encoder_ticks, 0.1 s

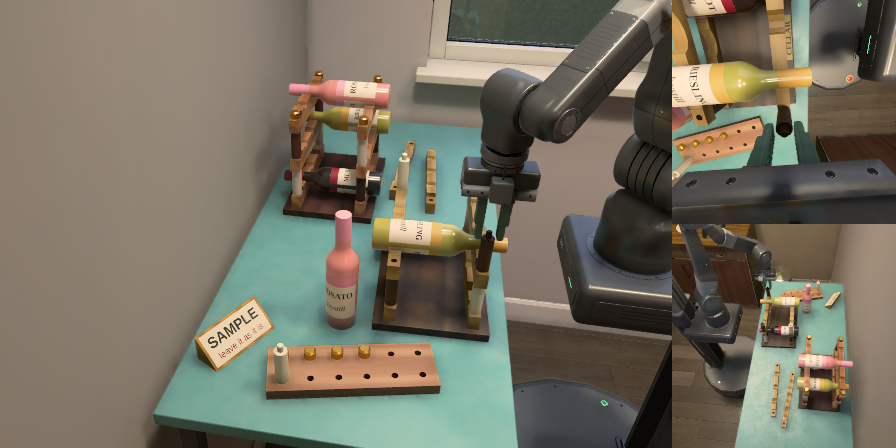R joints -41 17 112 0 51 -52, 348 163 223, 0 0 -100, -100 -5 0, 24. Torso joints 485. Base. Camera 452 985 757, 15 -82 -55, -98 -19 1
1585,2237,3326,2049,2627,1454,24,485,0,0,2048

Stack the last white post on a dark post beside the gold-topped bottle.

1585,2213,3305,2049,2672,1454,24,485,0,0,2048
